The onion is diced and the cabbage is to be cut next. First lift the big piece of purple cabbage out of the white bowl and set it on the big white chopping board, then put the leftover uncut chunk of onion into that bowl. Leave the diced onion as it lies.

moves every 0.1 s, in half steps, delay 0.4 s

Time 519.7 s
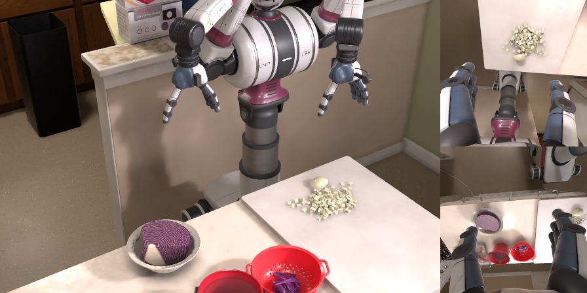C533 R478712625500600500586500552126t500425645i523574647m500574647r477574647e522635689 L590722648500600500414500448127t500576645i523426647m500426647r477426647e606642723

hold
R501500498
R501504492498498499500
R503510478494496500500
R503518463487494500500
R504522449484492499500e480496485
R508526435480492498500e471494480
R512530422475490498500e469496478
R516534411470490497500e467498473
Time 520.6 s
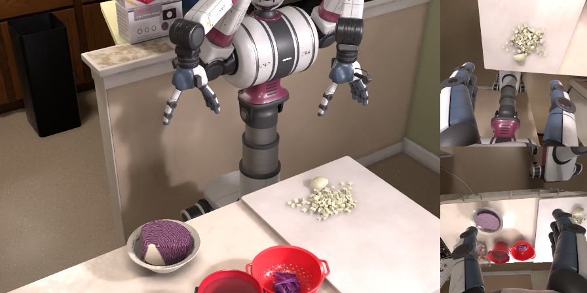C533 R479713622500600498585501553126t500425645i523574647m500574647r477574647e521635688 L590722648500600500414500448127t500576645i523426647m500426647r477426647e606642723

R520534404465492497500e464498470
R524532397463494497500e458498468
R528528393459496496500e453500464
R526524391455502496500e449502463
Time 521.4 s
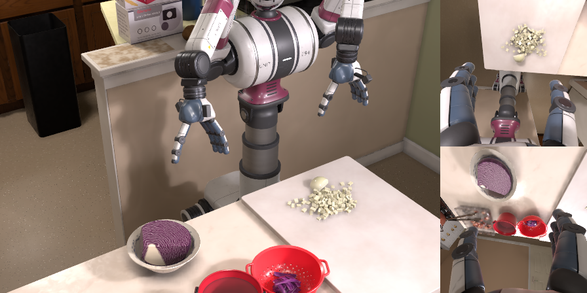C533 R485725587505592461579520558126t500425645i523574647m500574647r477574647e508635675 L590722648500600500414500448127t500576645i523426647m500426647r477426647e606642723

R495502436465532497500e426518462
R486500451471536499500e428522462
R477500467479542502500e425526464
R470498482483546501500e425530466
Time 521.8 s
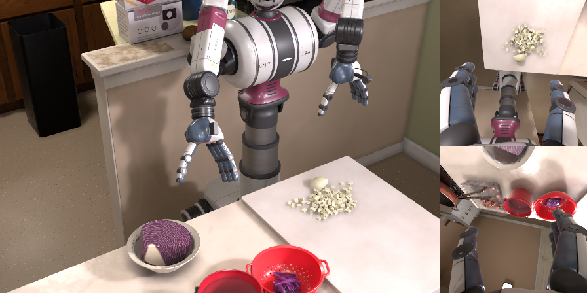C533 R490728565502576435584534542126t500425645i523574647m500574647r477574647e498637667 L590722648500600500414500448127t500576645i523426647m500426647r477426647e606642723

R464492495490550499500e430532469
R460482502494554494500e433534474
R455478509499560485500e432536476
R446484517501568469500e428544475
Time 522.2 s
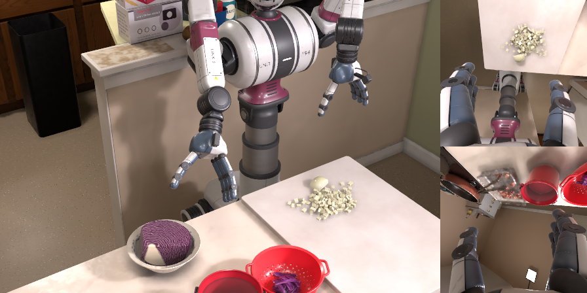C533 R487728554483561422591539511126t500425645i523574647m500574647r477574647e484642659 L590722648500600500414500448127t500576645i523426647m500426647r477426647e606642723

R435504528506580454500e422554475
R432528537511586445500e422564475
R438546543516586444500e428568477
R449550547517580447500e436566482
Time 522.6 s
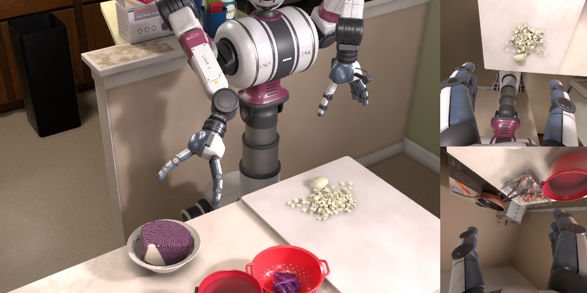C533 R478725554458559432590534473126t500425645i523574647m500574647r477574647e469649653 L590722648500600500414500448127t500576645i523426647m500426647r477426647e606642723

R461546549519570454500e445560489
R473536546521560460500e454554492
R480530542521550467500e462548494
R485524535519540473500e470540497
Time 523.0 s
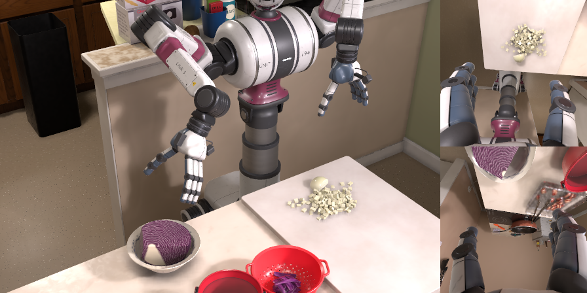C533 R465730562453581465567508426126t500425645i523574647m500574647r477574647e453661648 L590722648500600500414500448127t500576645i523426647m500426647r477426647e606642723

R490516526515530480500e477532499
R495510517511520487500
R497506510507510492500
hold
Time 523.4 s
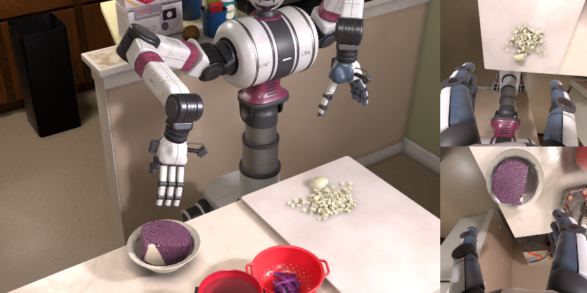C533 R459738573471596496530505405126t500425645i523574647m500574647r477574647e442673647 L590722648500600500414500448127t500576645i523426647m500426647r477426647e606642723

hold
R502502501 L502500501
R502514501 L512500508
R500532500 L528500517
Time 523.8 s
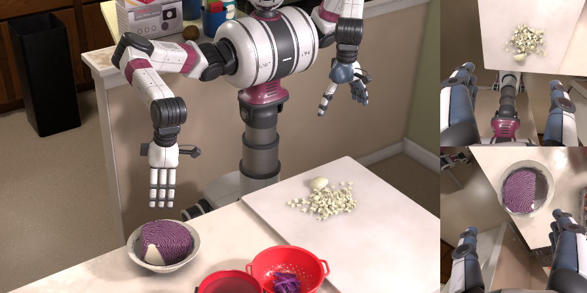C533 R457741577483598508515510402126t500425645i523574647m500574647r477574647e439678647 L590722648500600500414500448127t500576645i523426647m500426647r477426647e606642723

R499556502 L548500528
R499574502e492528491 L562500536
R499584502e493532489 L574500544
R500580500e495530490 L579500548
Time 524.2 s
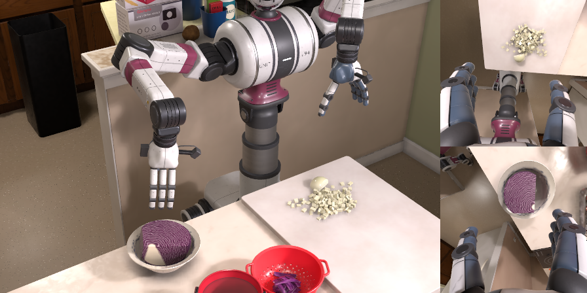C533 R458742577483598508515510402126t500425645i523574647m500574647r477574647e439678646 L591722649500600500414500448127t500576645i523426647m500426647r477426647e607641723

R500564500 L581500549
R500544500 L581498549e549496549
R500522500 L581500549e549500549
L581500549e545502550
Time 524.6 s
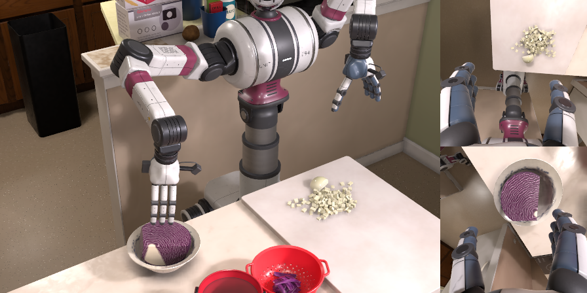C533 R457756577483598508515511402126t500425645i523574647m500574647r477574647e438683645 L603722656500600499414500448127t500576645i523426647m500426647r477426647e614639731

R500500500 L575500547e538504546
L568500543e533504542
L553500531e526504531
L537500522
